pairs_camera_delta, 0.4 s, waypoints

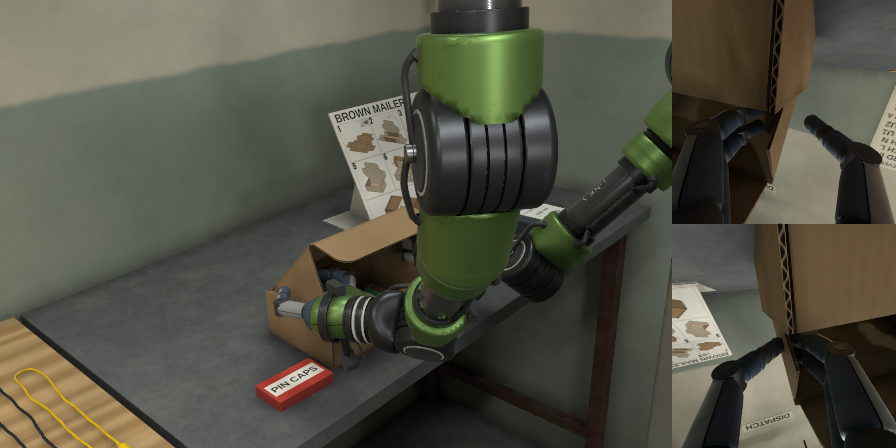R 118 31 1149, -83 -3 55, -53 32 -78, 0, tips 0 -7 144, 12 7 146, -12 8 146. L -43 93 1021, -41 -20 89, -90 22 -36, 44, tips 0 32 145, 12 -30 146, -12 -29 147. Base. Camera 575, -5 -93 -38

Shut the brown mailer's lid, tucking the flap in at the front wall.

R: position x=+0 y=+0 z=+0 rotation rx=+0.1 ry=+0.0 rz=-0.1 thumb thumb_x=+0 thumb_y=+9 thumb_z=-4 index index_x=+0 index_y=-10 index_z=-5 middle middle_x=+0 middle_y=-8 middle_z=-4 | L: position x=+4 y=+3 z=-11 rotation rx=+0.1 ry=+0.0 rz=+0.0 grip=+8 thumb thumb_x=+0 thumb_y=+3 thumb_z=+0 index index_x=+0 index_y=-4 index_z=+0 middle middle_x=+0 middle_y=-4 middle_z=+0
